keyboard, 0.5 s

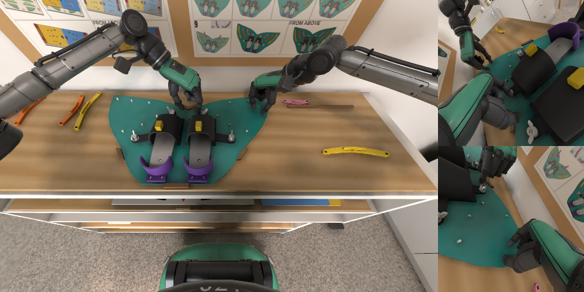R 127 352 392, 0 100 1, -70 -1 72, 10, tips 15 29 125, 15 64 126, 7 44 74, -10 40 66, -22 39 59. L -91 339 378, 0 100 -1, -98 0 18, 19, tips 15 -23 124, 16 -71 125, 6 -43 74, -10 -40 66, -21 -39 60. Base. Head 0 43. Camera 383, 0 82 57, 100 0 0

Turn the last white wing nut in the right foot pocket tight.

R> index -1 0 0 L> d23 w11 x1 index -1 1 0
